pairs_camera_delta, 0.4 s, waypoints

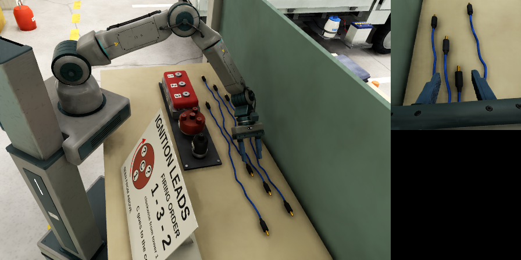R 209 100 1054, 15 99 -2, -96 14 -26, 52. Base. Camera 839, 7 -73 -68

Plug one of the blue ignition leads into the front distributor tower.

position x=-4 y=+44 z=+22 rotation rx=-0.1 ry=+1.5 rz=+1.3 grip=-27 | base forward=+0 left=+0 turn_left=+0.0
